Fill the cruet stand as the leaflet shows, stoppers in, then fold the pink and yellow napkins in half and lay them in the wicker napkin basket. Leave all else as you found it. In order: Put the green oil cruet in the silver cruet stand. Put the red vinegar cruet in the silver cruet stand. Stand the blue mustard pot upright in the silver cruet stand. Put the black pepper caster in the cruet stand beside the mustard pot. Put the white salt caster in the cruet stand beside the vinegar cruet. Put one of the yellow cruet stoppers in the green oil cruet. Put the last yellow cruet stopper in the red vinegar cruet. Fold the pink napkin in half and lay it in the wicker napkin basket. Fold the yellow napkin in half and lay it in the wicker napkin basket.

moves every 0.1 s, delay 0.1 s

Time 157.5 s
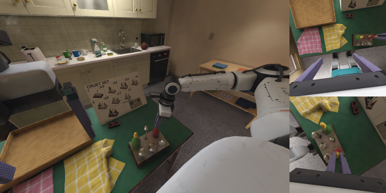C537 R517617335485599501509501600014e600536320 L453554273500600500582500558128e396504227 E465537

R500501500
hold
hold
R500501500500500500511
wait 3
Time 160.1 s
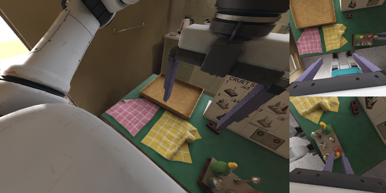C546 R607614243497599515598500519025e616533159 L530551287500600500578500438128e470501329 E538546

hold
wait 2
R500495500
R500489500
R500479500
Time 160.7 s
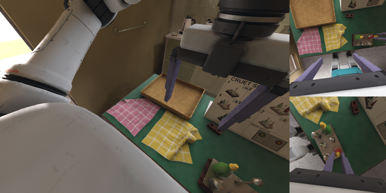C546 R607612242497599515598501519025e615533158 L530551287500600500578500438128e471501329 E539546

R500470500
R500467500
R500468500
R500476500
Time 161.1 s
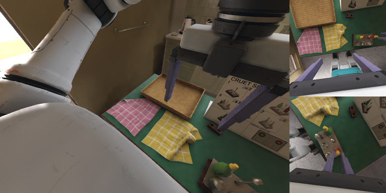C546 R607599242497599515598500519025e615531157 L530551287500600500578500438128e471501329 E539546

R500486500
R500493500
hold
hold
